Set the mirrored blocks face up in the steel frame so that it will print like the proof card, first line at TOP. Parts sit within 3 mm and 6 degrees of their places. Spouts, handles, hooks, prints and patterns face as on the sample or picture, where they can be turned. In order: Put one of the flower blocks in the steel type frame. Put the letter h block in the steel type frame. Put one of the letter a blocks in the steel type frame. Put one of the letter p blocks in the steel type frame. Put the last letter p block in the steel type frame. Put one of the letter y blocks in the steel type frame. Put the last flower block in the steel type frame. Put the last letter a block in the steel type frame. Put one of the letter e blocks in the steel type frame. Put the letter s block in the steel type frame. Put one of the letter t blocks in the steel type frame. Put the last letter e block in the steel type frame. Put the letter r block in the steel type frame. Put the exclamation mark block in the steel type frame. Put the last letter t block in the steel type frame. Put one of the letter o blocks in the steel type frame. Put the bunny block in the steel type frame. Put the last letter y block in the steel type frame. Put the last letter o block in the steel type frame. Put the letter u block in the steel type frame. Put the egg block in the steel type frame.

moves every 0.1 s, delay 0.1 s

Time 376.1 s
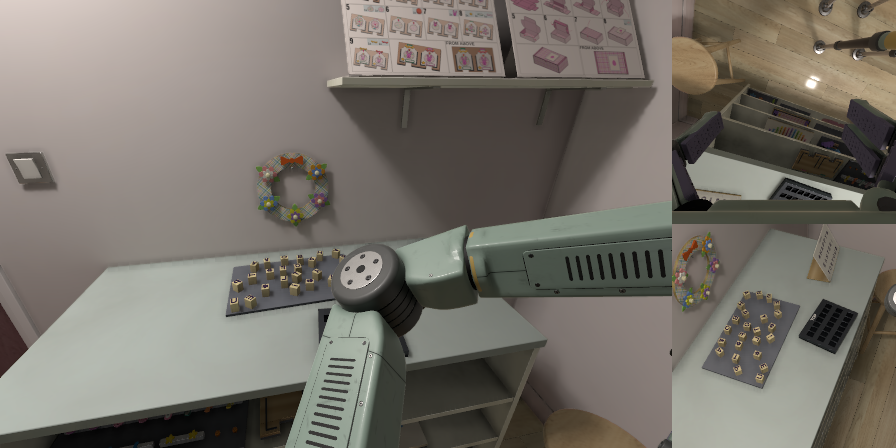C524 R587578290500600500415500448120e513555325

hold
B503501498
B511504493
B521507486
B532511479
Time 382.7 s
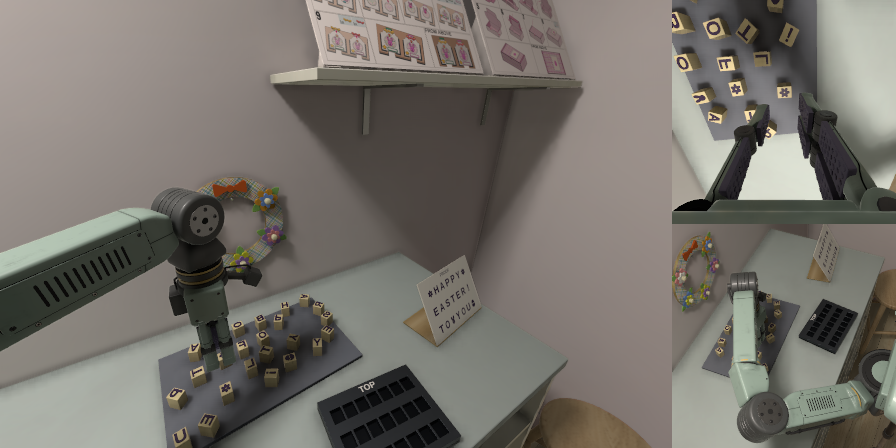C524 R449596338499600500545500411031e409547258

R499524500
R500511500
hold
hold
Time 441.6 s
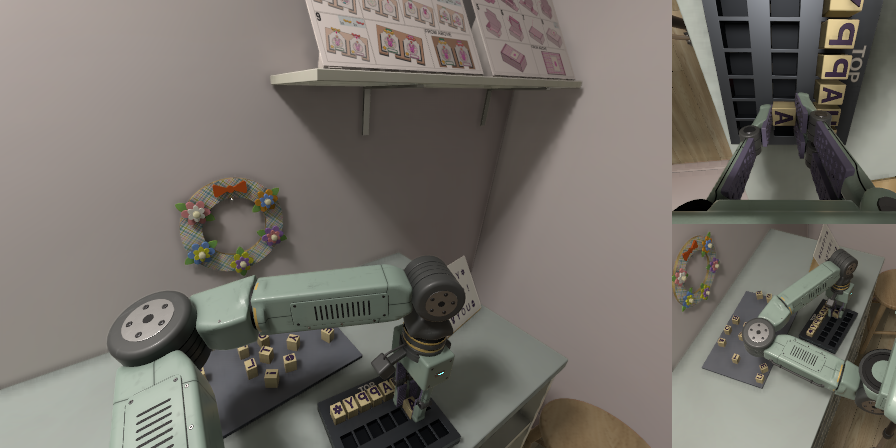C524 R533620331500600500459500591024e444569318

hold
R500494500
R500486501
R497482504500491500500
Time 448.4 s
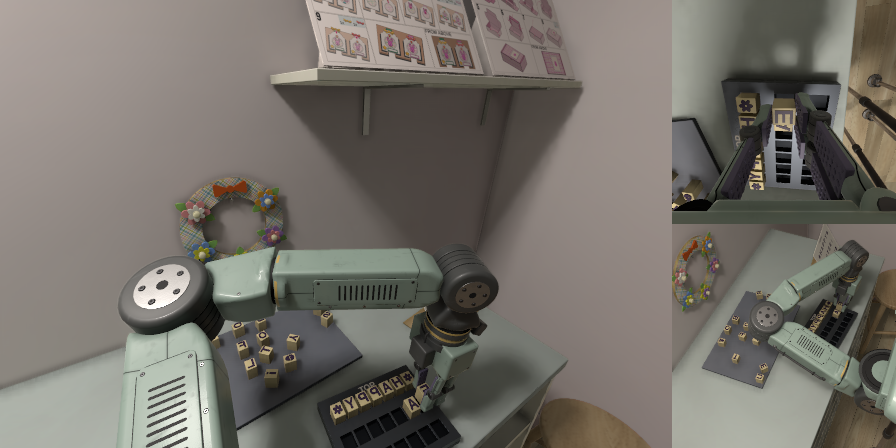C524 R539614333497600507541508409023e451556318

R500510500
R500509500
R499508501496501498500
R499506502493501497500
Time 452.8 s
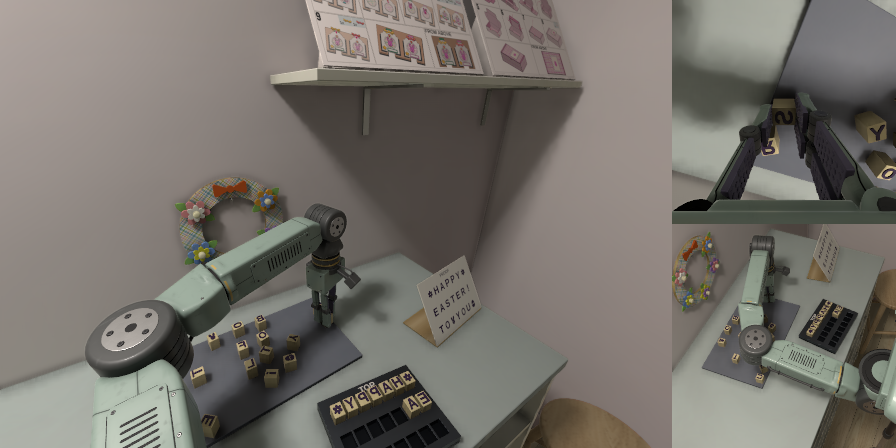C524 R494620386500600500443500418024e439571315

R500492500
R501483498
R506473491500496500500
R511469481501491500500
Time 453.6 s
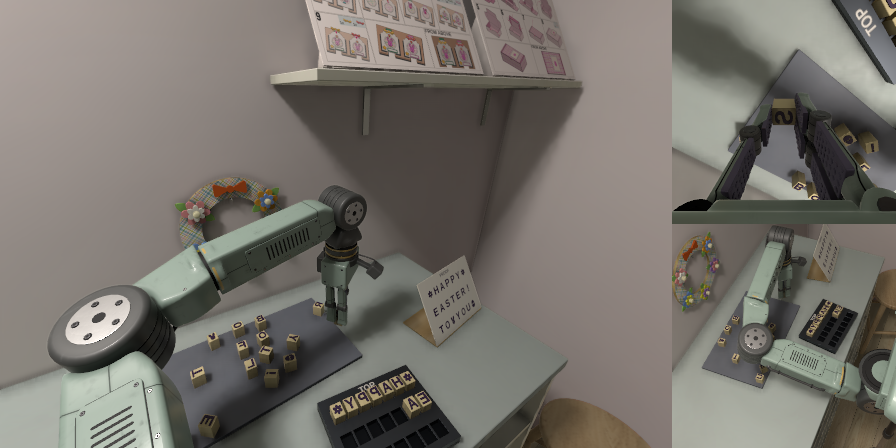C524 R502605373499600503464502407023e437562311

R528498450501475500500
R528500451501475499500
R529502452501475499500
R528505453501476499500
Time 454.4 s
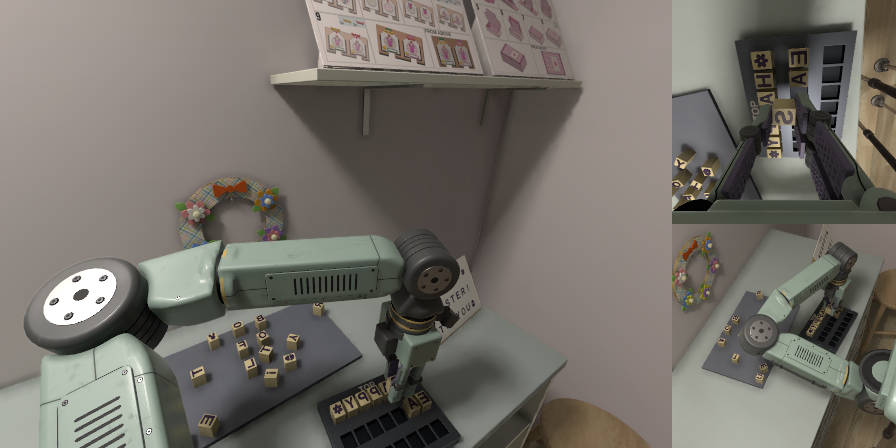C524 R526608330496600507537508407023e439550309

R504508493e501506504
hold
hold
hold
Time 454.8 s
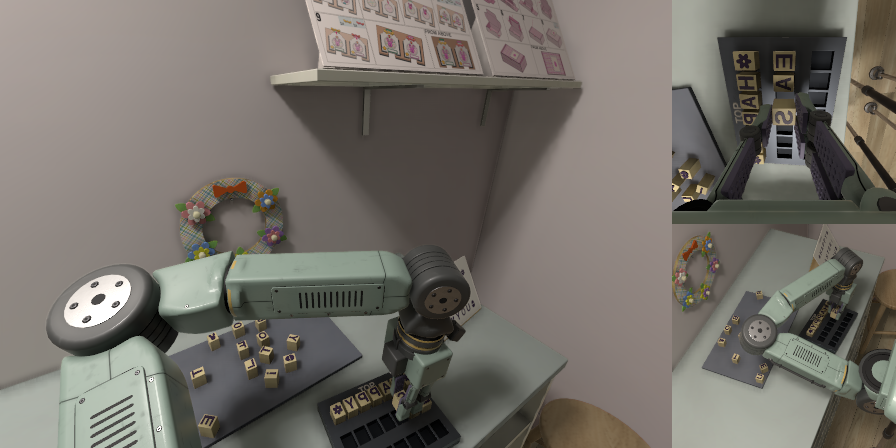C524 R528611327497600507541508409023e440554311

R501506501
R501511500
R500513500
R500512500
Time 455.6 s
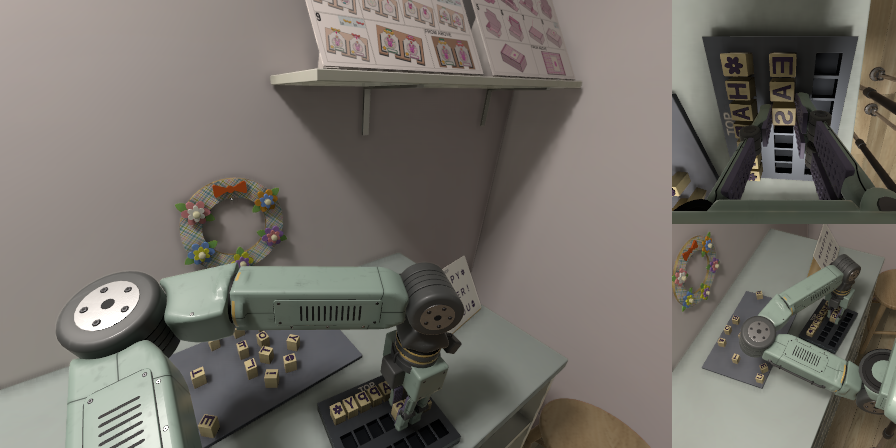C524 R528618328497600506541507409023e440557312

R499504502495500498500
R500501501
hold
hold
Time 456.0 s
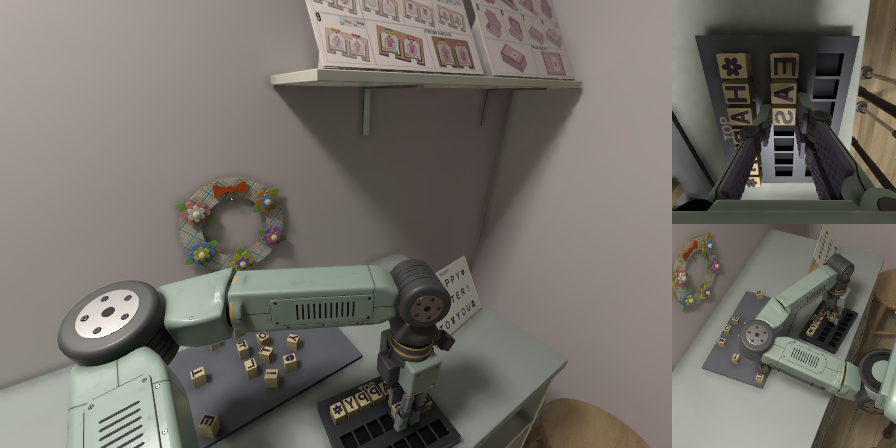C524 R528620328500600500541500409023e439561312

R500500500500500500510
R500500500500500500507
hold
hold
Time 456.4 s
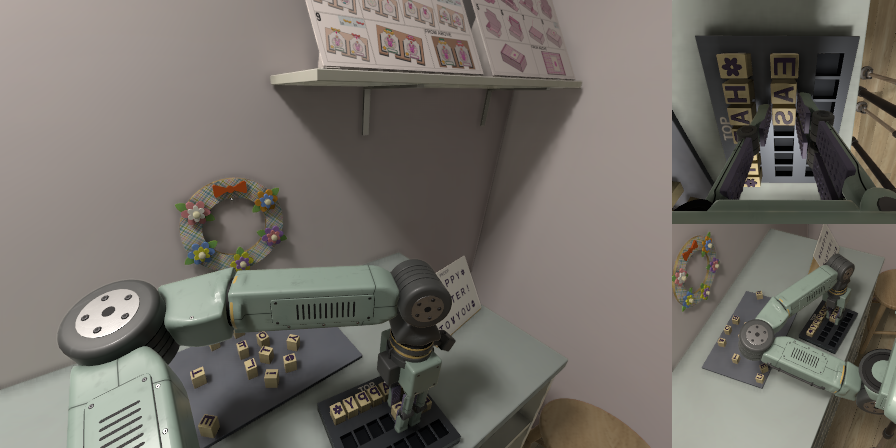C524 R528620328500600500541500409027e439561312

R500496500
R500488500
R491481504500496500500
R477478511500491500500
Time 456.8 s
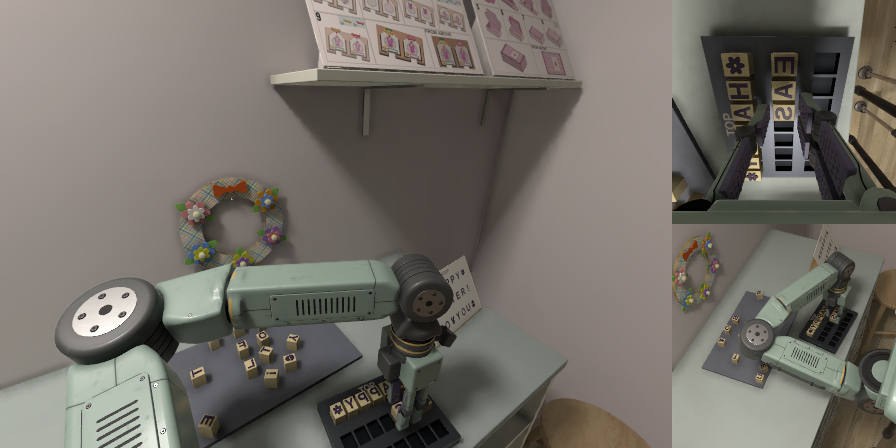C524 R527616328500600500541500409031e439560312

R464481517500486500500
R456487522500483500500
R451492524500481500500
R448495525500480500500
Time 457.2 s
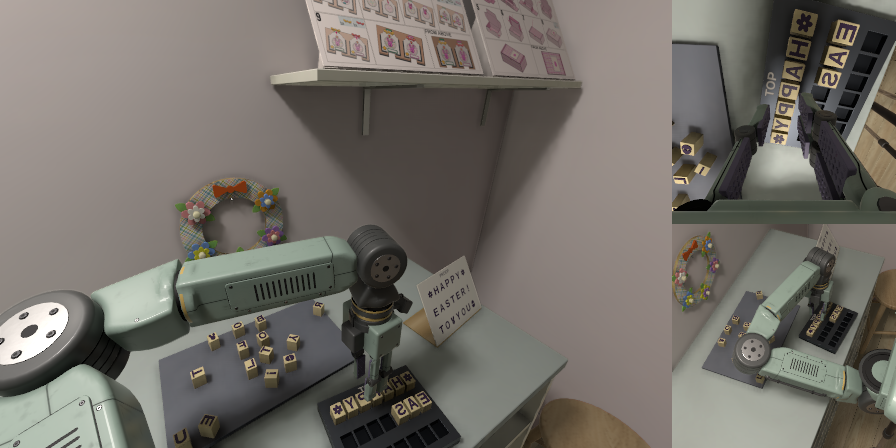C524 R511609337500600500561500420031e429557303

R448497525500480501500
R449499524500480501500
R449501524500480501500
R449503524500480501500e487506483
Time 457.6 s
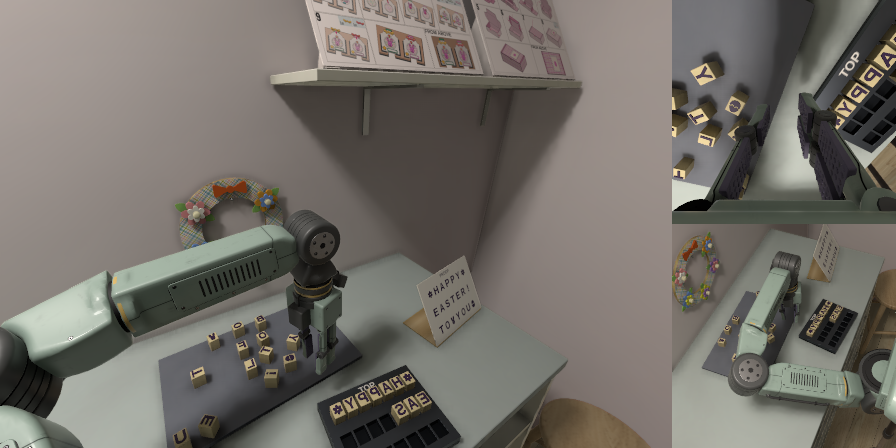C524 R490608346500600500580499440031e419557291

R451505524501481501500
R454508522501482500500
R464510517500486500500
R477511511500491501500
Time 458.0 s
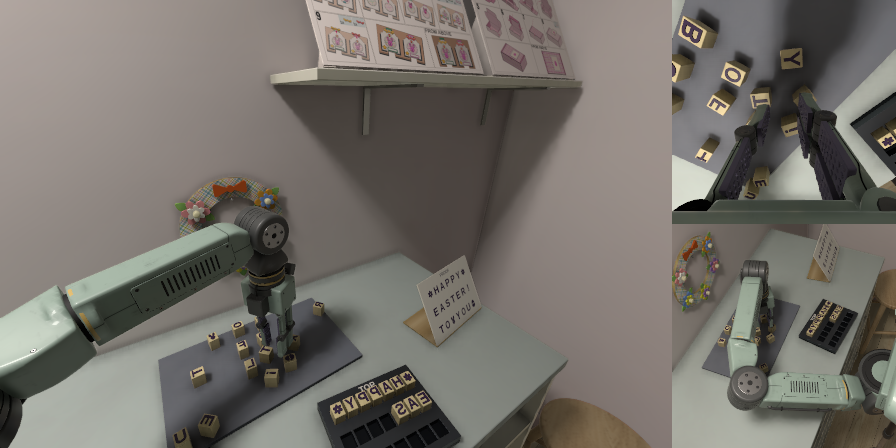C524 R467610357501600500595499468031e415560285

R489509506501496501500
R496504502
hold
hold
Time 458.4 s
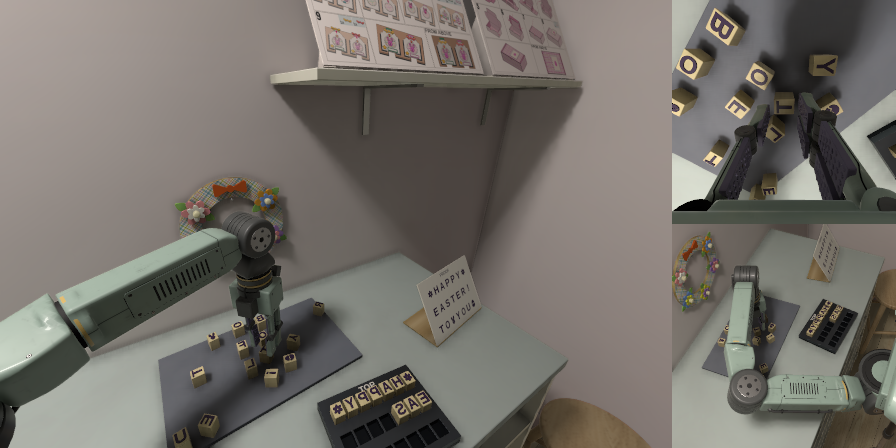C524 R462613359500600500596500473031e413562284

R501507501
R501513501500499500500
R501514500
R500511500
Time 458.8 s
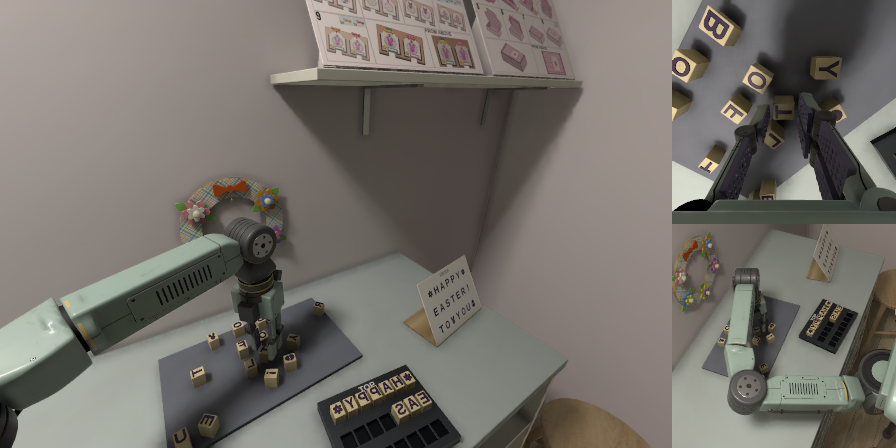C524 R462617360500600500597500474031e413563284

R500507499
R500503500500500500469
hold
hold
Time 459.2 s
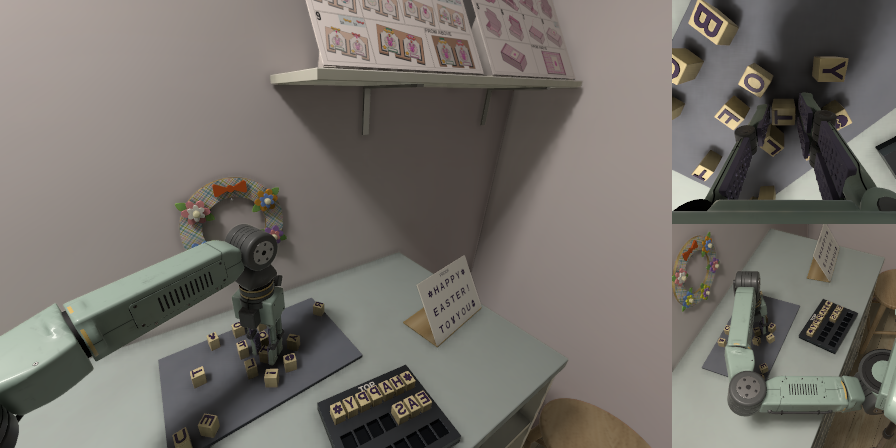C524 R462620360500600500597500474029e413564284

hold
hold
hold
R500498500
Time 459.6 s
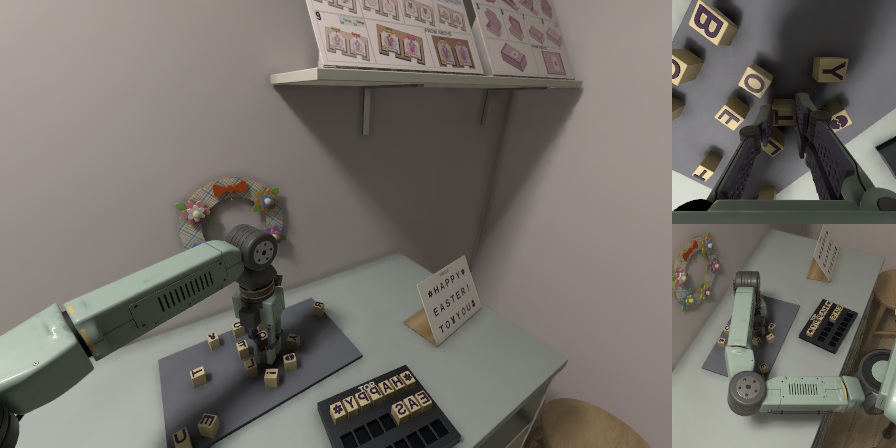C524 R462619360500600500597500474024e413564284

R500491500
R502483499500501500500
R509475494500504500500
R519470488500508501500
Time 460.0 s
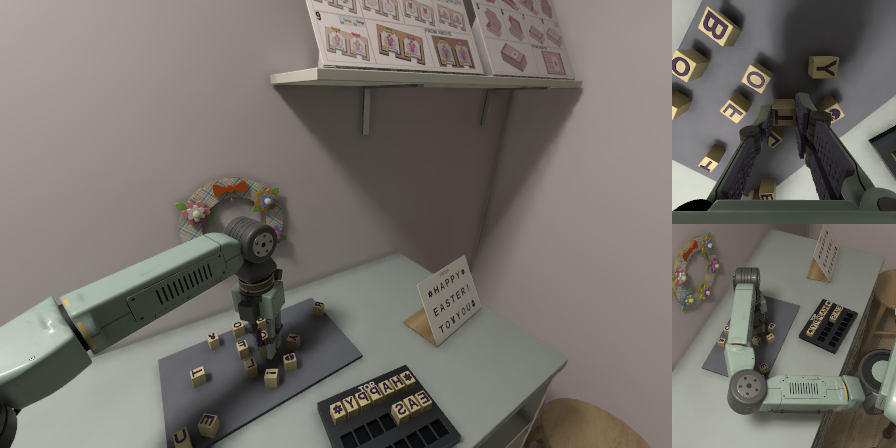C524 R463616359500600500596500474023e413562284

R533475481501514501500
R544484475501519501500
R548492473501520501500
R550496472501521501500
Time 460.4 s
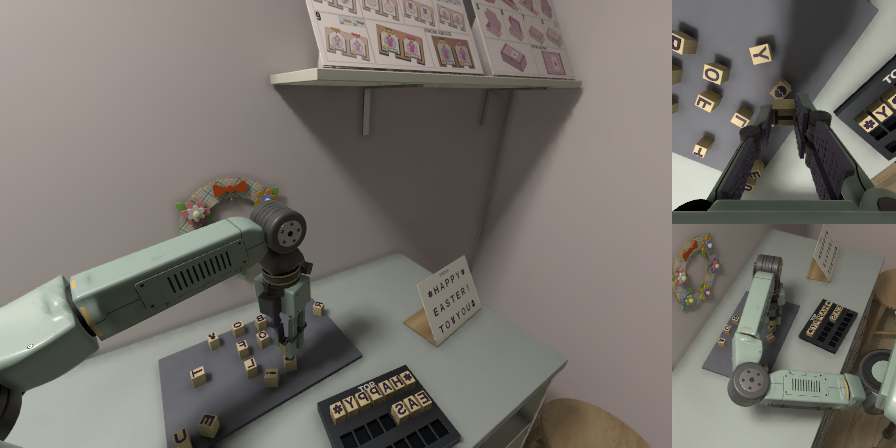C524 R479605350498600503587503451023e416556285

R549498472500521501500
R550500471500521501500e515499522
R550503471501521501500
R550506471501521501500
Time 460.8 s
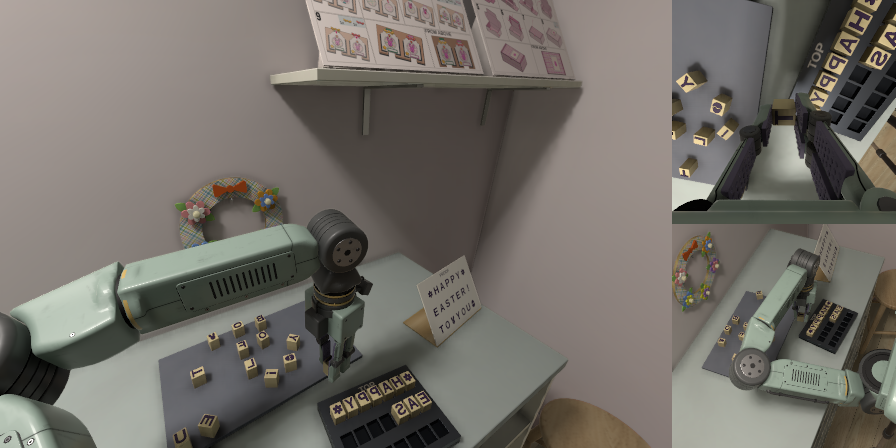C524 R501604337497600505567506426023e422554292

R545508474500519501500
R540511477500517500500
R527513485500512500500
R516513491500507500500
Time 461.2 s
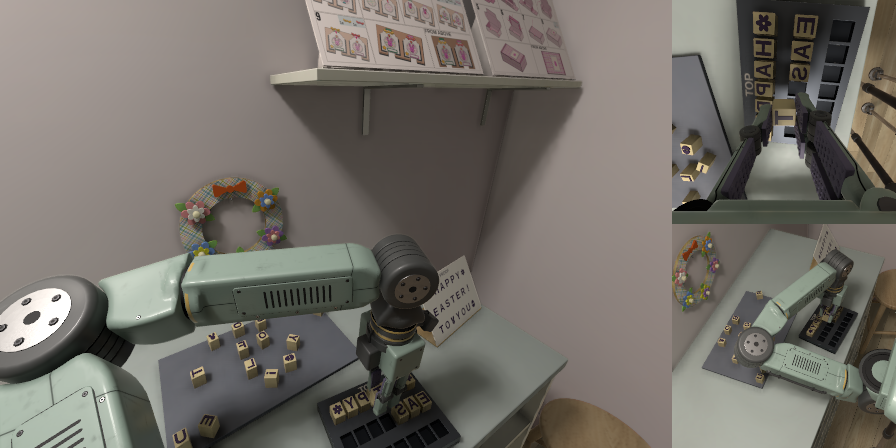C524 R519608326497600507545508411023e432552303

R507507497
hold
hold
R500506500500501500500
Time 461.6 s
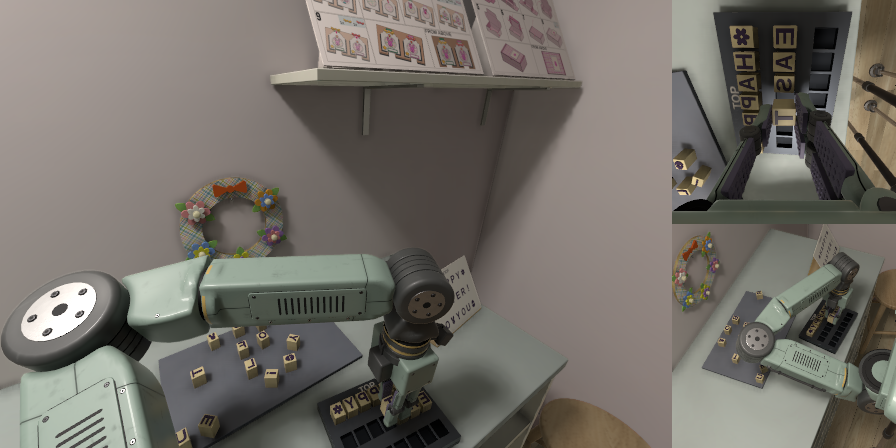C524 R522611325497600507541508409023e435553306

R500512500
R500513500
R500511500
R500510500
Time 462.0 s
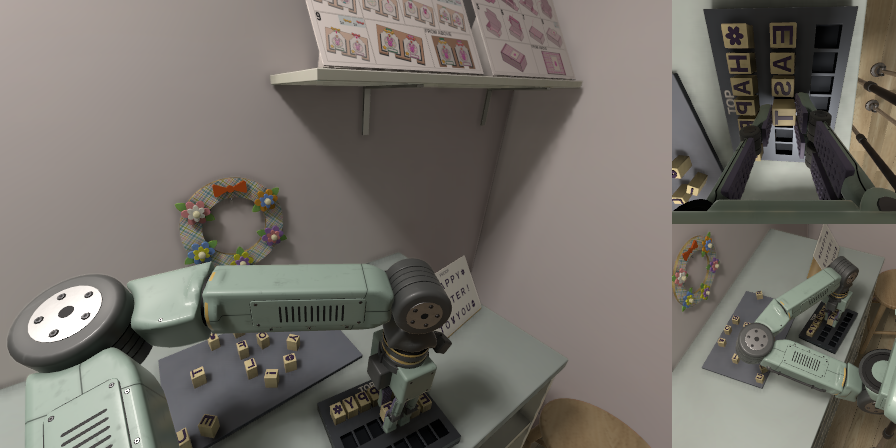C524 R522616325497600507541507409023e435555307

R500509500
R500507502496500498500
R499506502493500497500
R499504502495500498500
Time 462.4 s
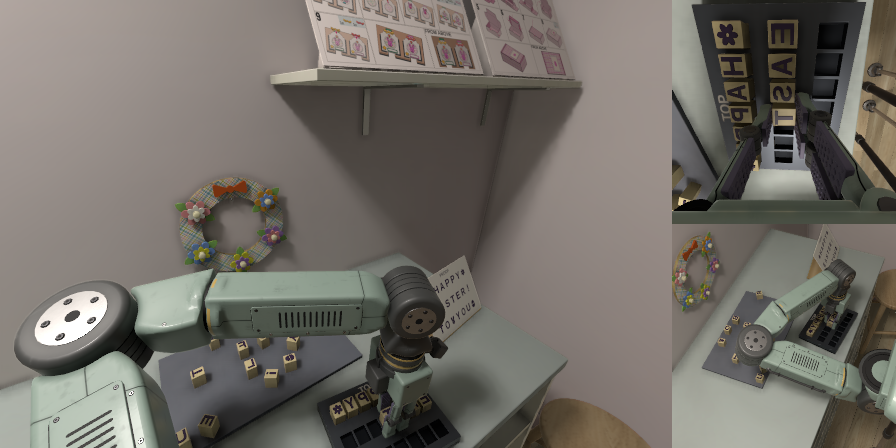C524 R522619325498600505541505409023e434557308

hold
hold
R500500500
R500500500500500500510
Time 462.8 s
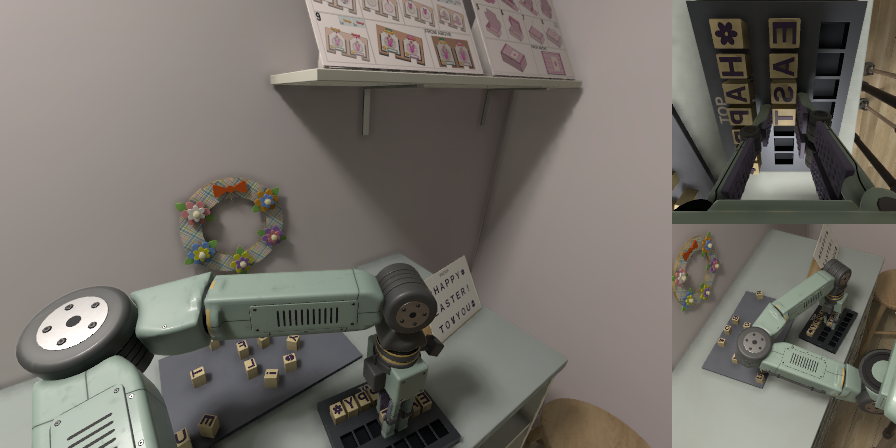C524 R522620326500600500541500409023e433560308

R500500500500500500507
hold
hold
R500498500
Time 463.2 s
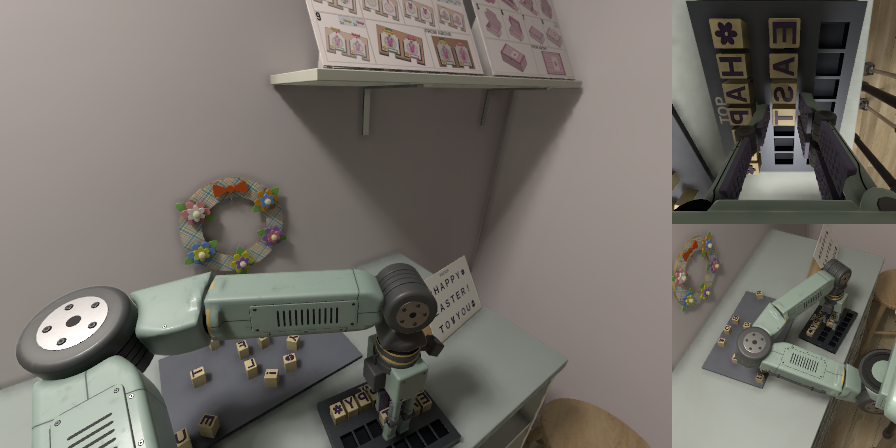C524 R522620326500600500541500409031e433560308

R500491500
R497483500500499500500
R481479499500493500500
R463479499500486500500
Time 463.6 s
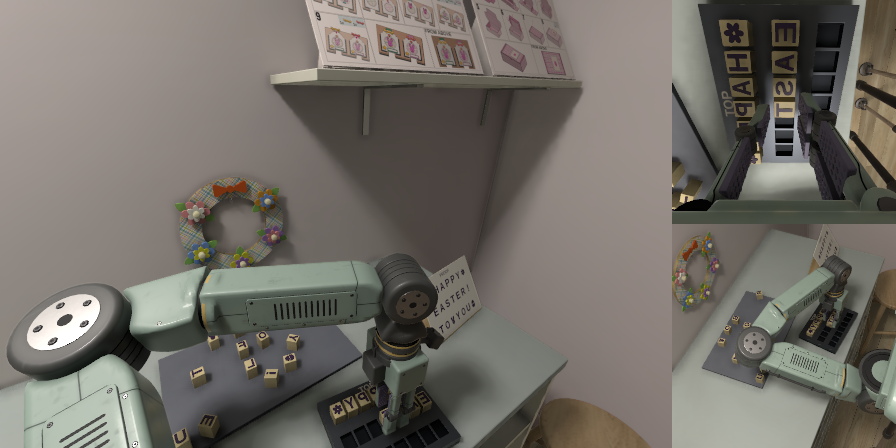C524 R520615326500600500542500409031e433558307

R451484498500481500500
R445490498500479500500e463504454
R443494499500478500500
R441497499499478500500
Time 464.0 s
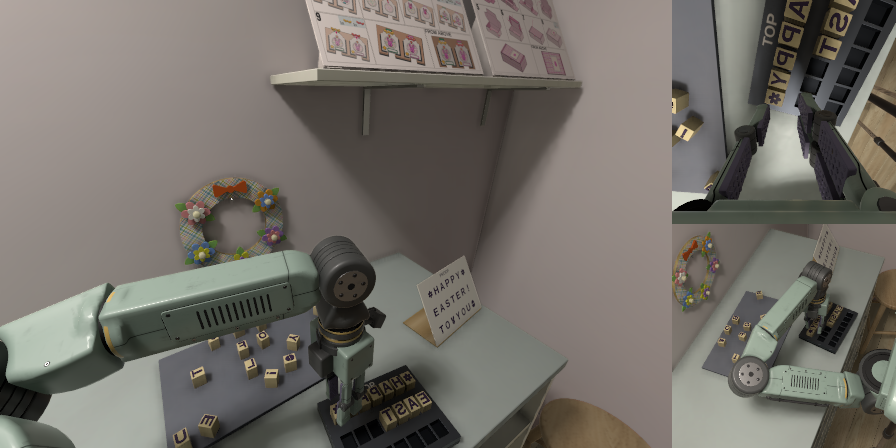C524 R498608325500600501567500426031e418557289

R442499498499478501500
R441500498500477501500
R442502498500478501500
R441504499500478501500
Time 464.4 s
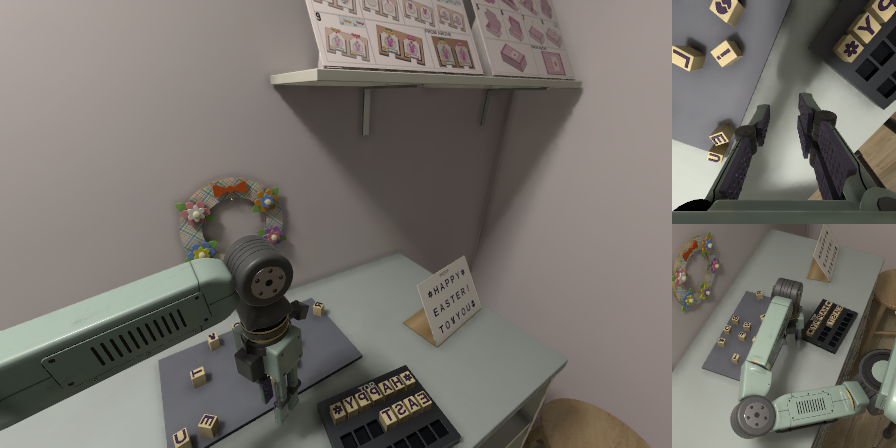C524 R472608324501600500588500453031e407560267

R445506499500479501500
R452509499500482500500
R466511499500487501500
R479511499499492501500
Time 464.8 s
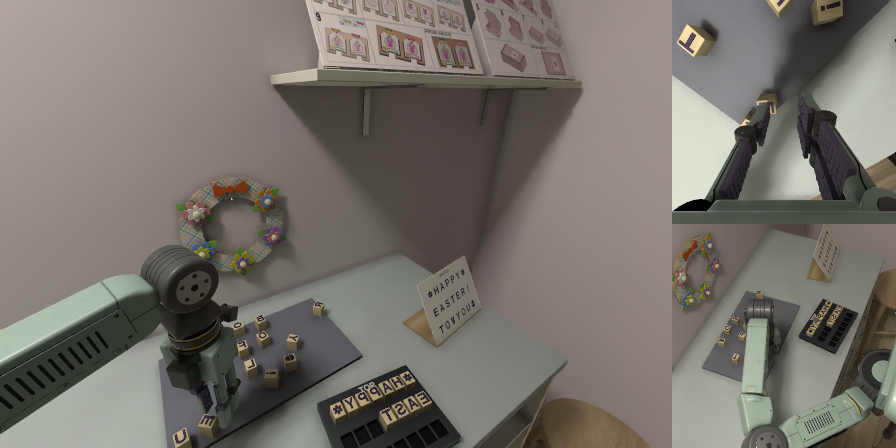C524 R450611324501600500598499481031e403563249

R492507500
R498503501500499501500
hold
hold
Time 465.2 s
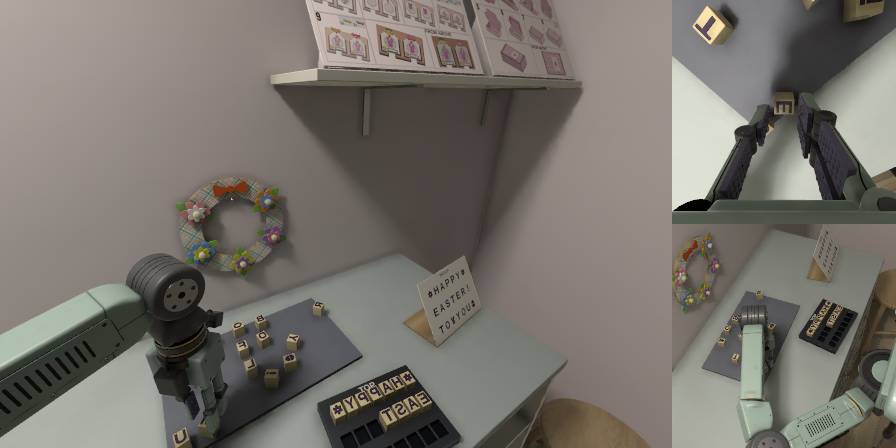C524 R446614324500600500599500486031e402564246

R500506500500501500500
R500512500
R501514500
R501511500
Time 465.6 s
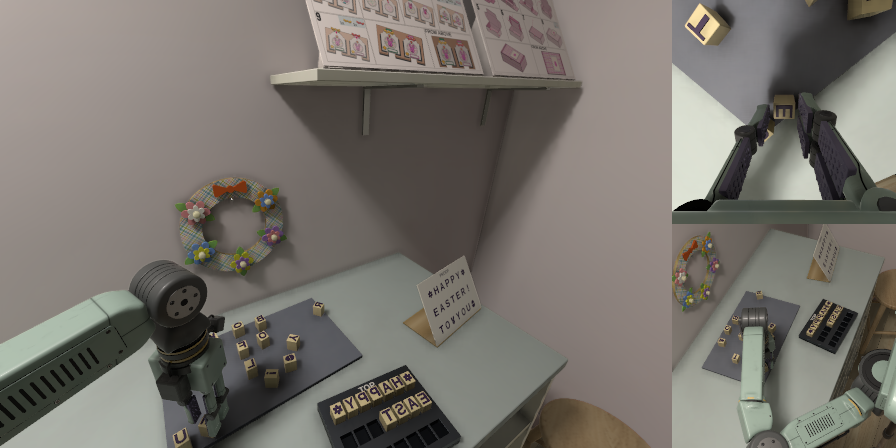C524 R446617324500600500599500485031e402566246

R500507500
R500503500501500500469
hold
hold
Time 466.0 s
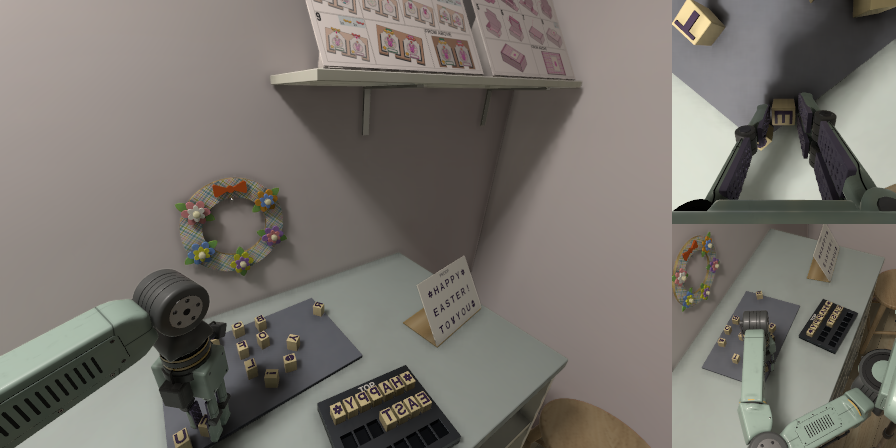C524 R446620324500600500599500485028e402567245

hold
hold
hold
R500498500
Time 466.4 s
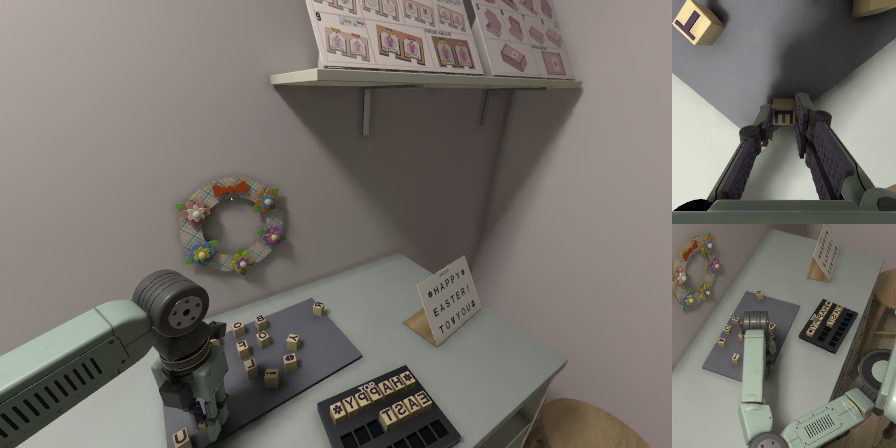C524 R446620324500600500599500485024e402567245

R500491500e501500503
R502483500500501500500e501495502
R511474500500505500500e503488508
R524470500500510500500
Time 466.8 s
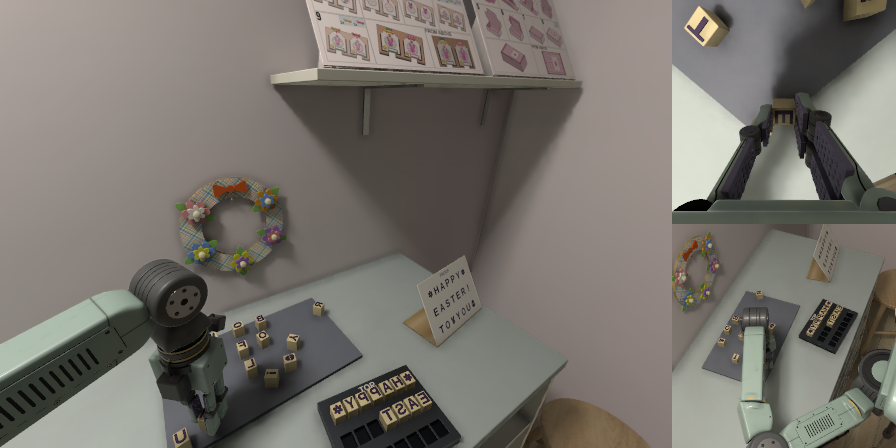C524 R447614324500600501599500483023e402566246

R539476499500516501500
R552485499501521501500
R557492500501523501500
R557496499501523500500
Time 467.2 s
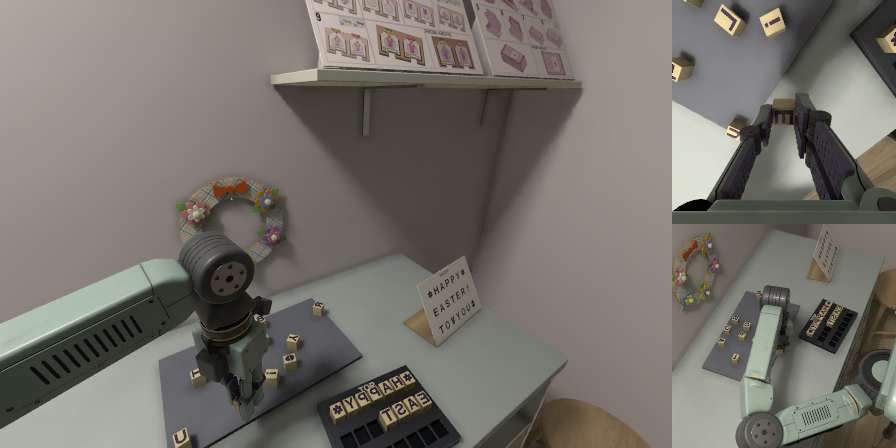C524 R466605323498600502591503458023e404560256

R558498499501524500500
R559500499501524501500
R559503499501523501500
R557505499501523501500
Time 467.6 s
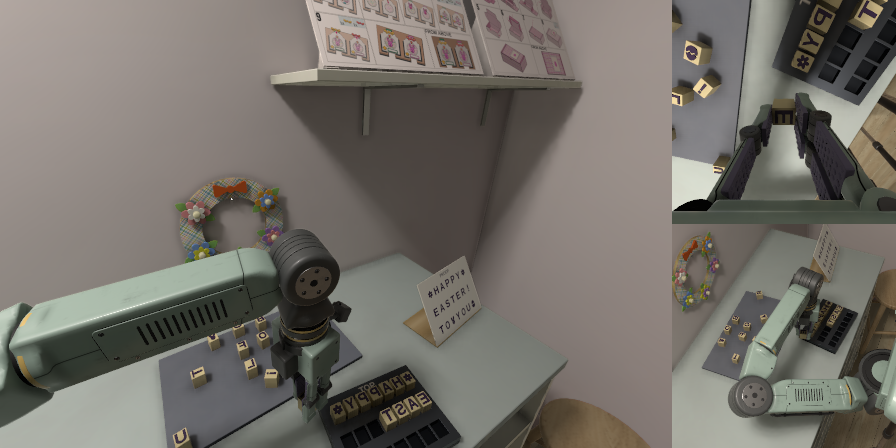C524 R491604323497600504570505429023e412555276

R553508500501522501500
R546511500501519500500
R534513500501513500500
R519512500501507500500
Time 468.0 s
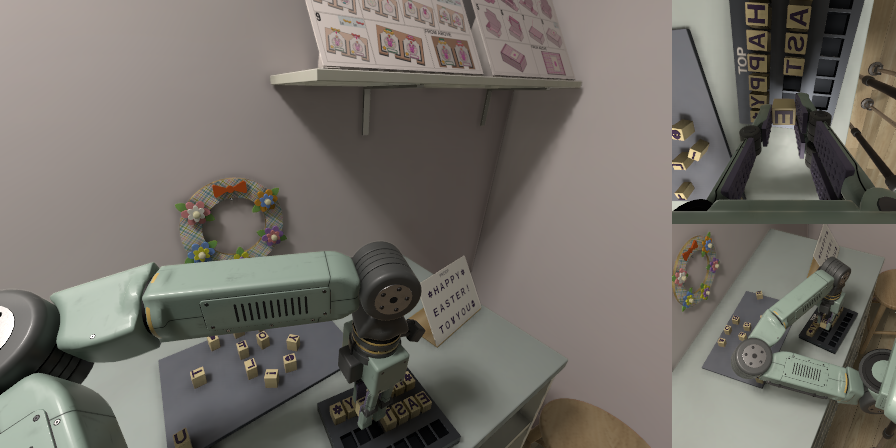C524 R513608322497600506545507411023e426552296

R508508500
R502503500500501499500
hold
hold
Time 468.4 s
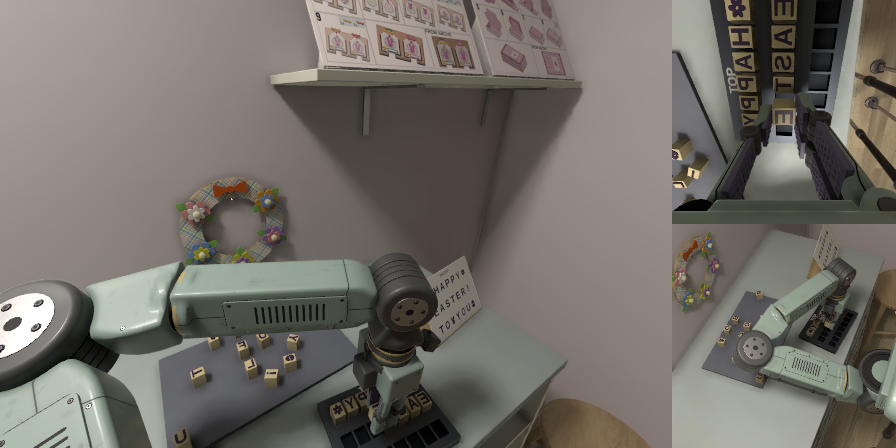C524 R517611322497600507541507409023e430552301

R499506501
R499511501
R500512500
R500512500
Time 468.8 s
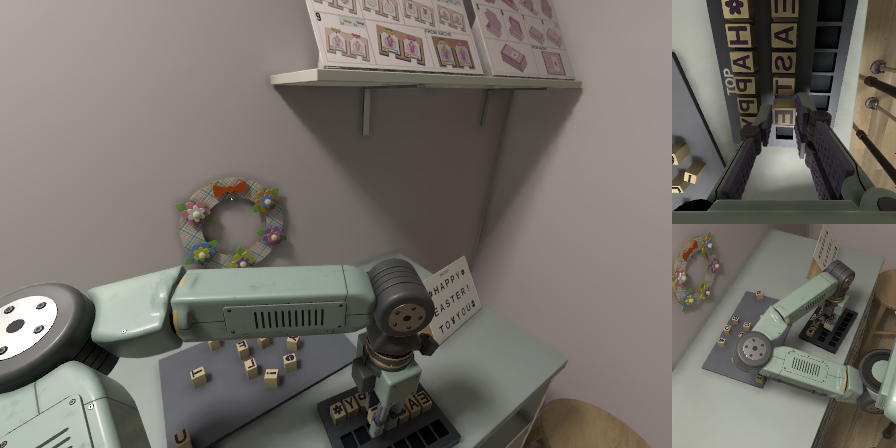C524 R516614323497600507541507409023e429553301

R500510500e500508503
R500509500
R499508501496500499500
R499506502493500497500
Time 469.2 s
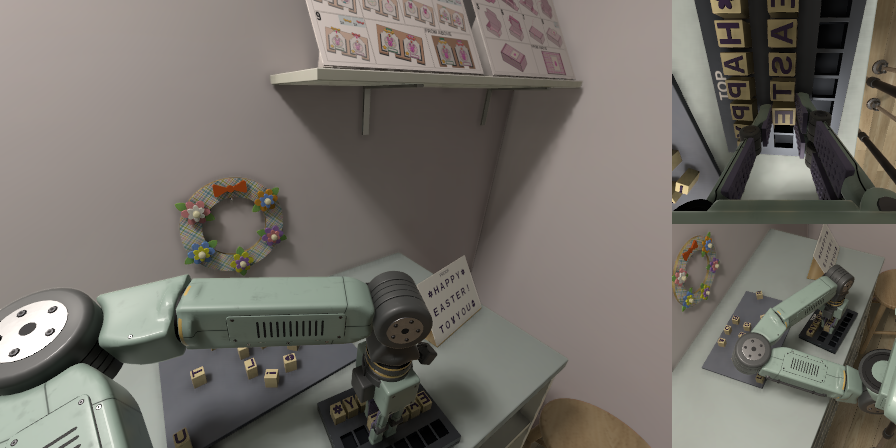C524 R516619323497600506541507409023e429556302

hold
R500501501499500499500
R500500500
hold
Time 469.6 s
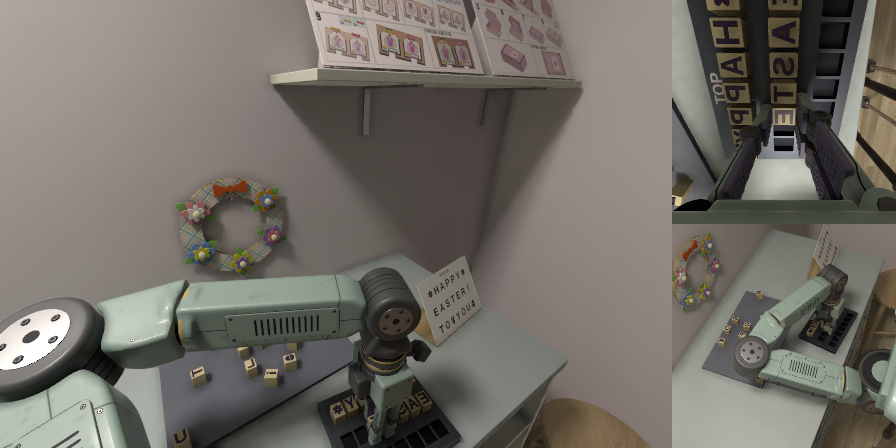C524 R516620323500600500541500409023e428559303

R500500500500500500510
R500500500500500500507
hold
hold
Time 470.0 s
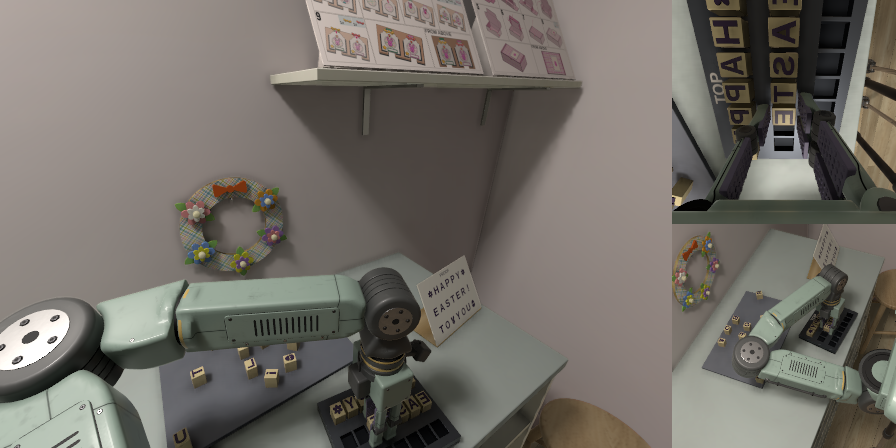C524 R516620323500600500541500409031e428559302

R500498500
R500491500
R499483503
R493479518500495500500
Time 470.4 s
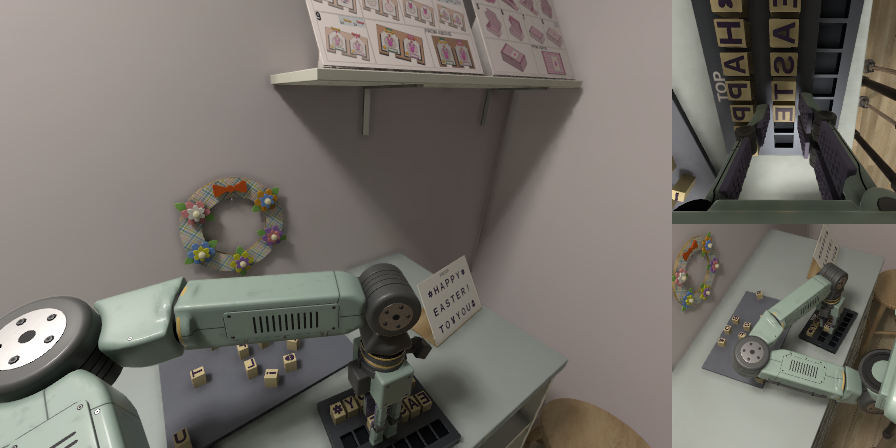C524 R516617323500600500541500409031e428559302

R486479535499489500500
R482484547499485500500
R480490553500484501500
R479494555501483501500
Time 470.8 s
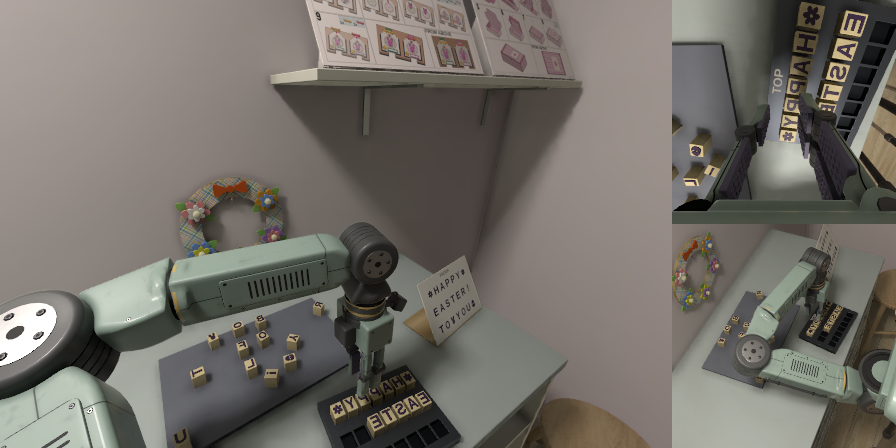C524 R510609340500600499556499417031e428555301

R479497556501483500500
R478499556501483500500
R479501555501483501500
R479502555501483501500
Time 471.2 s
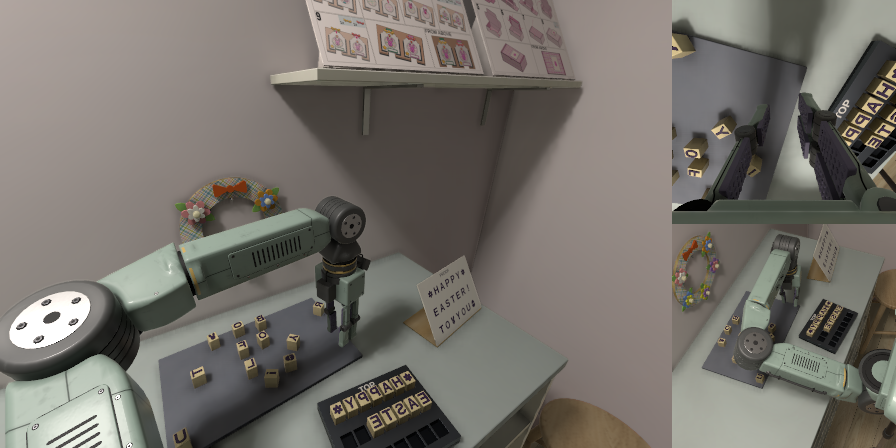C524 R500607364500600499576499435031e432555305

R479504555501483500500
R480507553501484500500
R482510546502486501500
R487512534502489501500
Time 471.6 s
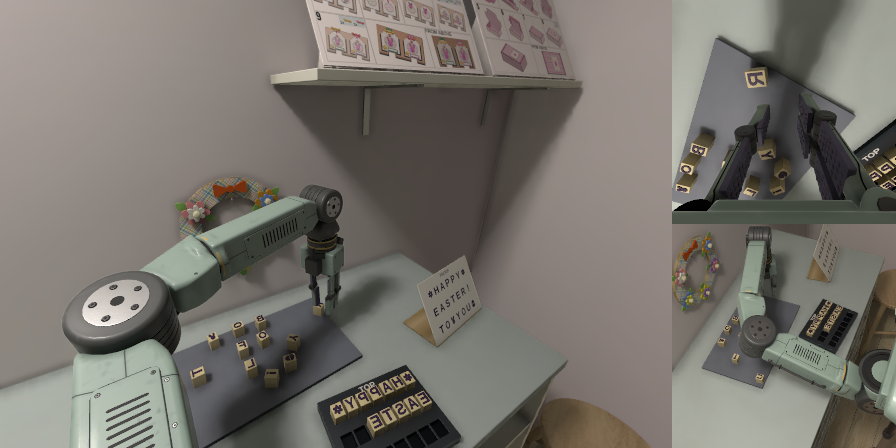C524 R491609388501600499590499455031e440558312

R493512520501494501500
R497508509501497501500
R500503503
hold
